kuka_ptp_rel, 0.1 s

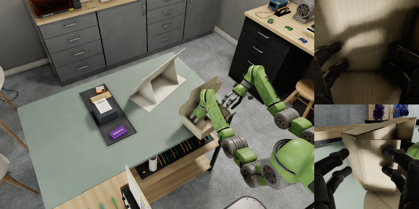R joints 6 19 42 54 102 -149 -18, 585 -100 970, 0 61 -79, 0 79 61, 54, tips 18 -36 146, 18 34 146, -18 36 147, -18 -36 146. L joints -12 23 40 42 40 -121 -33, 634 80 880, 13 0 -99, -5 100 -1, 81, tips 18 47 147, 18 -50 147, -18 -41 147, -18 41 147. Torso joints 696. Base. Camera -27 791 2075, 57 -35 -75, -51 -86 1

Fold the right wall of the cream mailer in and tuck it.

R: PTP_REL {A1 -2.32, A2 0.55, A3 -0.25, A4 0.12, A5 -3.67, A6 -1.36, A7 0.58}
R: GRIP(67.5)
R: SET_index({index_x 0.0, index_y 1.7, index_z -0.2})
R: SET_ring({ring_x 0.0, ring_y -1.1, ring_z 0.0})
L: GRIP(66.6)
L: SET_thumb({thumb_x -0.1, thumb_y -1.2, thumb_z -0.4})
L: SET_index({index_x 0.0, index_y 1.8, index_z -0.5})
